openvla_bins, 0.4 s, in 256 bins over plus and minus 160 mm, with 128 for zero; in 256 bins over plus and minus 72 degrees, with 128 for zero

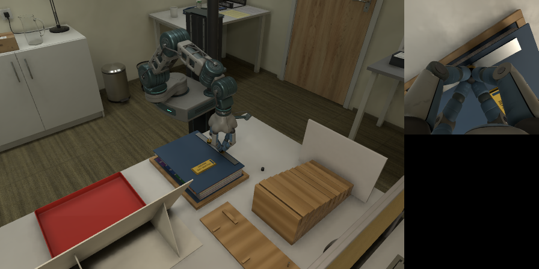R 80 46 1191, 1 81 59, -64 46 -62, 8, tips 0 -15 158, 14 0 158, 0 12 157, -13 0 158. Base. Camera 1597, -1 -81 -59

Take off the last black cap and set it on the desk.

131 123 127 128 128 128 0 128 131 125 123 128 124 128 123 125 133 128 124 128 128 128
